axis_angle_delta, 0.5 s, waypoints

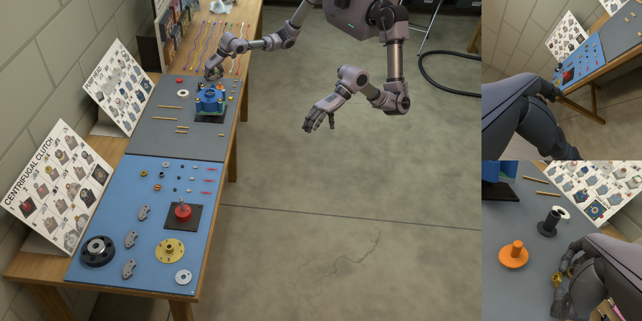R 542 -396 4, 2 8 -100, 98 -20 1, 13, tips 15 26 109, 22 64 109, 5 43 66, -12 41 58, -27 38 54. L 522 387 225, 26 20 -94, -95 24 -21, 96, tips 15 12 123, 26 -105 124, 5 -106 125, -16 -106 122, -40 -102 103. Base. Camera 1410 1224 1213, -38 -60 -70, -84 54 0

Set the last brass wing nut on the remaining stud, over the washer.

right position: 4.7 -3.0 2.3; rotation: -1.00 0.04 -0.03 15.7; gripper: 0.0; thumb: 0.1 0.3 -0.1; index: -0.1 -0.4 -0.2; middle: 0.0 0.1 -0.1; ring: 0.0 0.1 -0.1; little: 0.0 0.1 -0.1
left position: 0.0 0.0 0.0
